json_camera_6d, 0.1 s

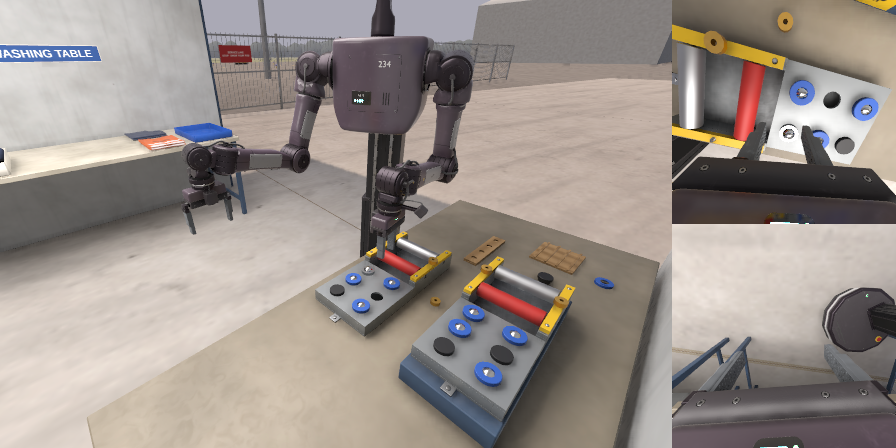R -383 -3 956, 1 88 48, 70 -35 63, 110. L 144 73 889, 0 88 47, -60 38 -70, 48. Base. Camera 619, 0 -88 -48
{"right": {"position": [-0.383, -0.003, 0.956], "rotation": [-0.718, -0.328, 0.614, 0.696, -0.349, 0.627], "gripper": 0.110}, "left": {"position": [0.144, 0.073, 0.889], "rotation": [0.797, 0.284, -0.532, -0.603, 0.380, -0.701], "gripper": 0.048}, "base": [0.000, 0.000, 0.000]}

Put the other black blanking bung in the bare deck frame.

{"right": {"position": [-0.383, -0.003, 0.956], "rotation": [-0.718, -0.329, 0.614, 0.696, -0.348, 0.628], "gripper": 0.110}, "left": {"position": [0.203, 0.063, 0.865], "rotation": [0.905, 0.197, -0.376, -0.425, 0.432, -0.796], "gripper": 0.055}, "base": [0.000, 0.000, 0.000]}
